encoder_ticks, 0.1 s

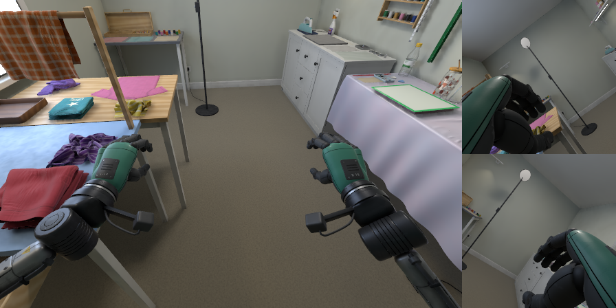R joints -4 32 -7 135 -14 -33 42, 523 -198 955, 78 8 -62, 62 6 79, 44, tips 15 17 124, 21 77 126, 4 76 126, -12 77 122, -27 79 109. L joints 5 58 -20 135 -30 -42 78, 525 205 955, 78 -7 -62, -62 7 -79, 28, tips 15 -25 124, 21 -68 125, 4 -68 125, -12 -69 122, -27 -71 109. Torso joints 221. Base. Head 0 32. Camera 155 0 1281, 76 0 -65, 0 -100 0
2007,2416,1968,3585,1884,1668,2530,44,15,17,124,21,77,126,4,76,126,-12,77,122,-27,79,109,2102,2712,1819,3581,1711,1567,2937,28,15,-25,124,21,-68,125,4,-68,125,-12,-69,122,-27,-71,109,221,0,0,2048,2048,2407

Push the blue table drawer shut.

2008,2417,1968,3584,1885,1669,2531,44,15,17,124,21,77,126,4,76,126,-13,77,122,-27,79,109,2106,2710,1816,3580,1713,1566,2935,28,15,-25,125,21,-69,125,4,-67,125,-12,-69,122,-27,-70,109,221,20,-10,2050,2047,2407
